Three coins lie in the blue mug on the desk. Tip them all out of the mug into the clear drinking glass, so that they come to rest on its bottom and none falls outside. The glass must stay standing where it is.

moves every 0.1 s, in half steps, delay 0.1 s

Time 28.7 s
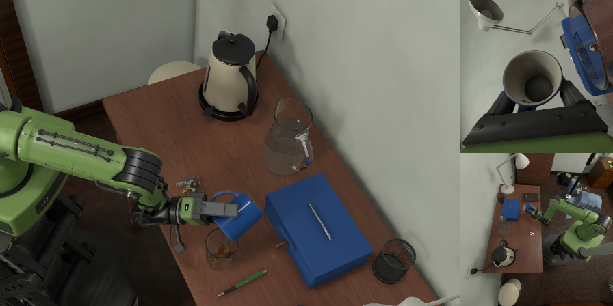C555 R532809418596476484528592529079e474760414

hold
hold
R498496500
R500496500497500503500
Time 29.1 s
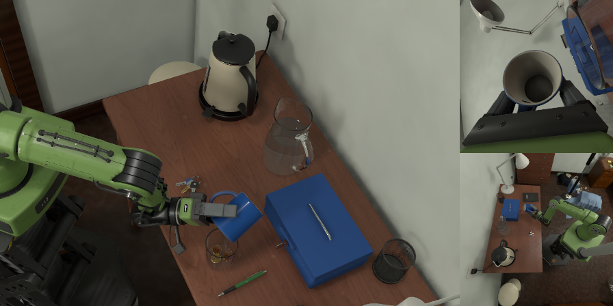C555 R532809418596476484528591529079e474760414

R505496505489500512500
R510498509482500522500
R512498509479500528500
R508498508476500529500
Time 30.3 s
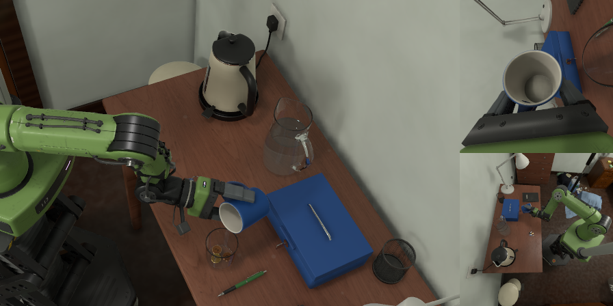C555 R536809423597524490475596486079e474733419

R490486516475488525500
R489486520475486525500
R486490521476486523500
R479490534477484519500
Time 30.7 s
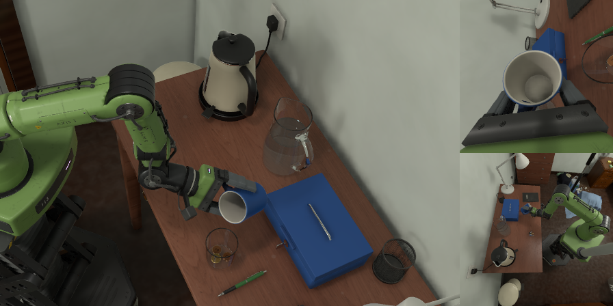C555 R535807427591541493459585466079e471719434

R462490561477482517500e477468556
R448490584480482514500e475474576
R441492594482480512500e469478583
R439492596483480510500e464484586
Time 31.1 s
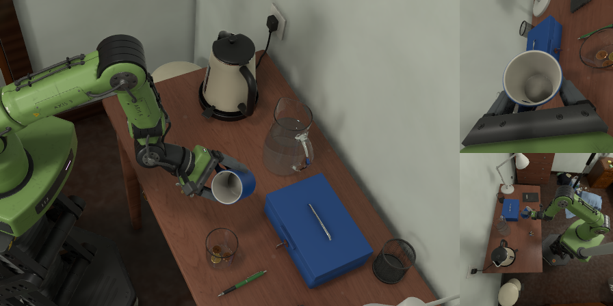C555 R528806440585552497454571447079e466712446

R437496593481480510500
R439496594479480509500
R439498594479480509500
R439498596479480509500
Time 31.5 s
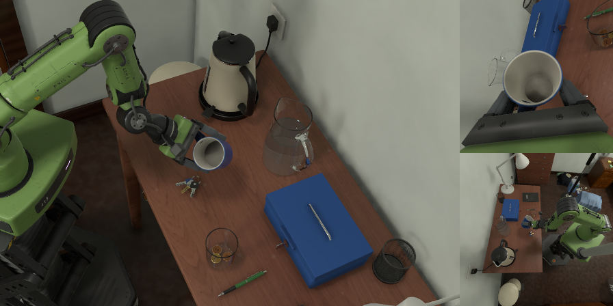C555 R515805461580559501458558430079e458709464

R439502594477478509500
R439504594478478507500
R439506594476478506500
R441510592474476506500
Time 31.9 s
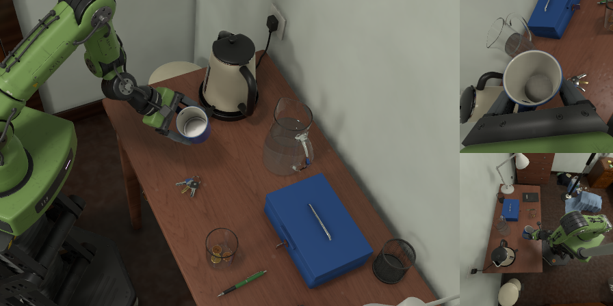C555 R502807482576565503467542415079e446708479

R441512592474474504500
R440516592474474504500
R440522590475472502500
R442528591477470500500
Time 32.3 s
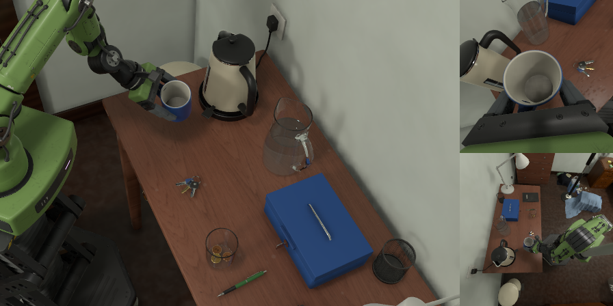C555 R492810500573569503481525405079e436711490

R443534587480470499500
R446542583482468499500
R449550578486466498500
R455560571490468498500
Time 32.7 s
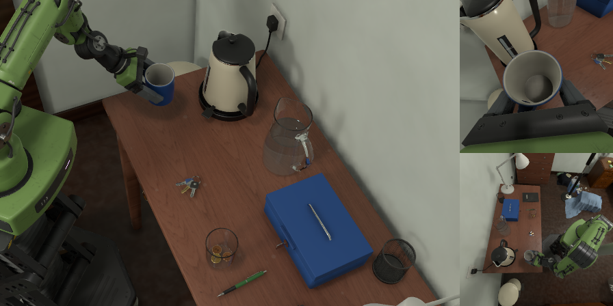C555 R478819522571570508505505400079e426720500

R463572557497476497500
R473574543499484498500
R484564523500492500500
R491548510
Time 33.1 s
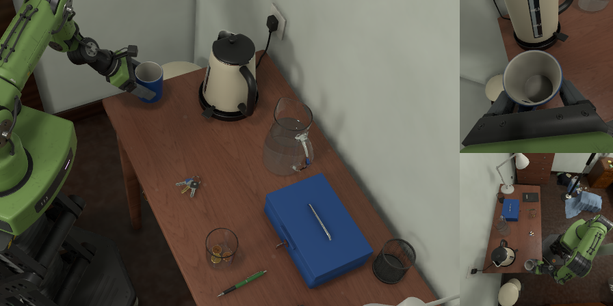C555 R470834535570570517524500403079e420736507

R498532501
R498518500
hold
hold
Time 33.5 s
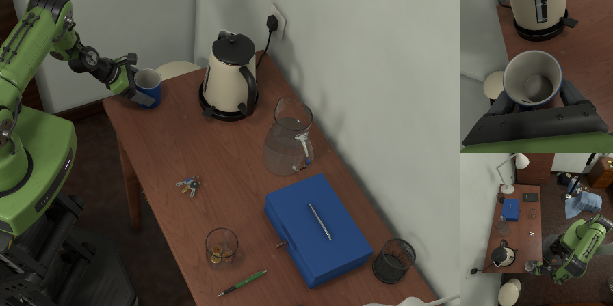C555 R469843537569570518525500403079e419744508

hold
R500498498500500500515
hold
hold
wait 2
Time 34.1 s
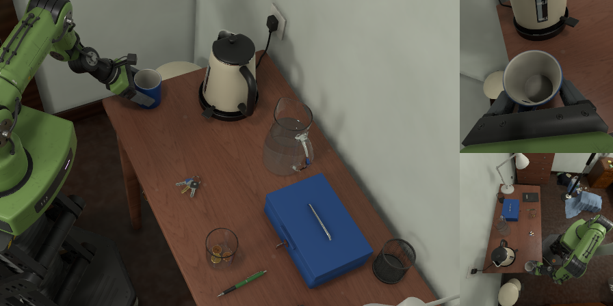C555 R469843537569570518525500403086e419744508

hold
R497496497
R485478494e502484499
R469454490e501460496
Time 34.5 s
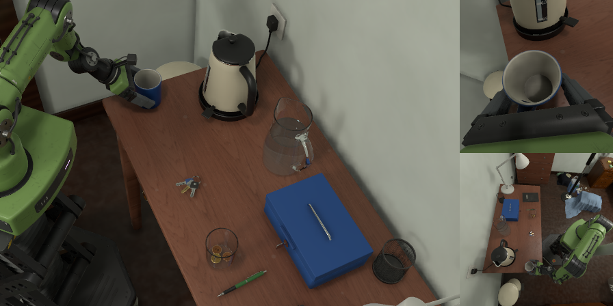C555 R469843537569570518525500403094e419744508

R462438488498500510500
R462434488494500523500
R468436490492500531500
R472442489490500532500
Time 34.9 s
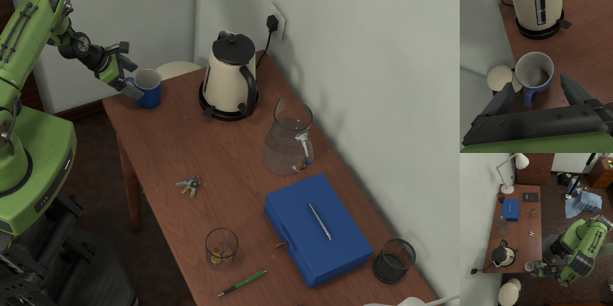C555 R461830535561578516525501403094e421730505

R475440492489500534500
R477432492492500533500
R483432494494500525500
R487436495496500517500
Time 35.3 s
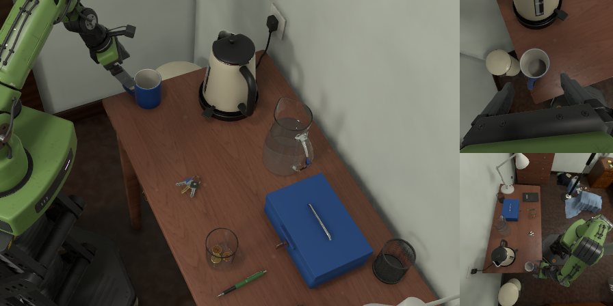C555 R456816534541590511525501403094e427712496

R490458498
hold
hold
hold
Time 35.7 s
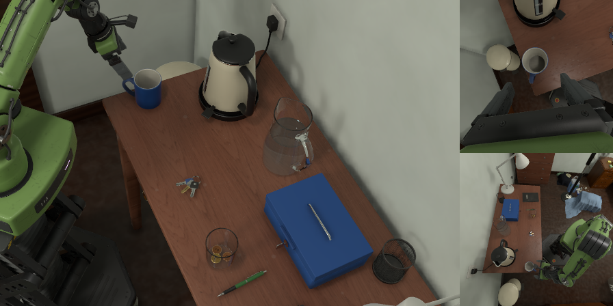C555 R455810533537593510525500403094e427705491

hold
hold
hold
hold
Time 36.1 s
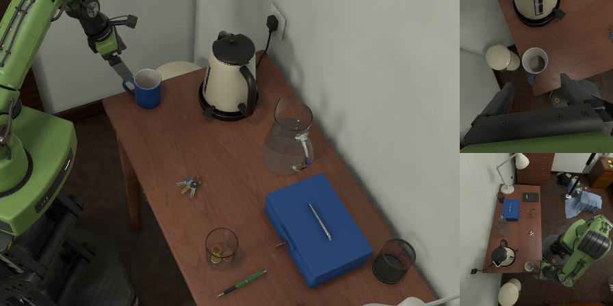C555 R455810533536593510525500403094e427705491

hold
hold
hold
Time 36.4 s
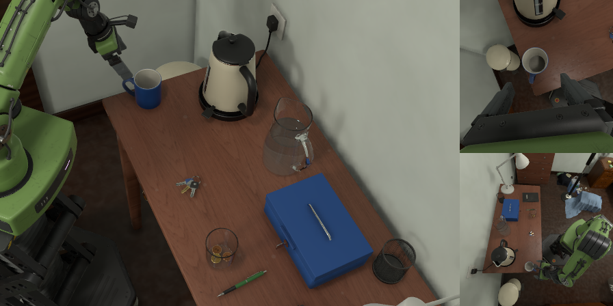C555 R455810533536593510525500403094e427705491

hold
hold
hold
hold
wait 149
done
